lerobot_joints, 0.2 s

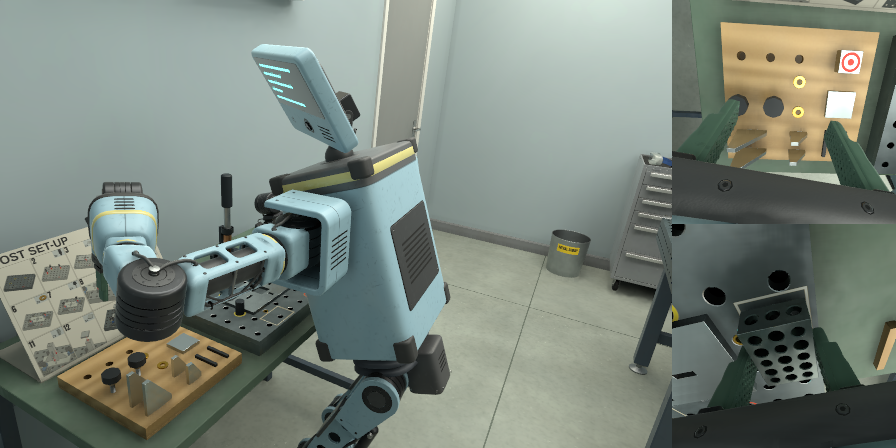R joints 96 45 -93 117 94 -88 73, 340 -181 39, -34 2 -94, -4 -100 0, 50. L joints 109 86 -76 125 94 -94 27, 379 407 207, 14 -3 -99, -21 -98 0, 80. Torso joints 457. Base. Camera -402 1018 719, 40 -85 -35, -89 -45 6
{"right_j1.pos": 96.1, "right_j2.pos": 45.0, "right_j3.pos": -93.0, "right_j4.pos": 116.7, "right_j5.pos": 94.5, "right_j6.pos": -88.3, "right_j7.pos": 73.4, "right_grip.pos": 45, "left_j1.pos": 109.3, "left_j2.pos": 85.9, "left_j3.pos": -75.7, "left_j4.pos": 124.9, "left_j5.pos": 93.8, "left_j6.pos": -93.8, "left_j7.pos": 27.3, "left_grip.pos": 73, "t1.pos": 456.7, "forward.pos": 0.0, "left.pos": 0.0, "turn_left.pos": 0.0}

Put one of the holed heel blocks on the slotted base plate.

{"right_j1.pos": 96.2, "right_j2.pos": 44.9, "right_j3.pos": -93.0, "right_j4.pos": 116.7, "right_j5.pos": 94.6, "right_j6.pos": -88.4, "right_j7.pos": 73.6, "right_grip.pos": 36, "left_j1.pos": 109.3, "left_j2.pos": 85.9, "left_j3.pos": -75.7, "left_j4.pos": 124.9, "left_j5.pos": 93.8, "left_j6.pos": -93.8, "left_j7.pos": 27.3, "left_grip.pos": 73, "t1.pos": 456.8, "forward.pos": -0.1, "left.pos": -0.2, "turn_left.pos": 0.0}
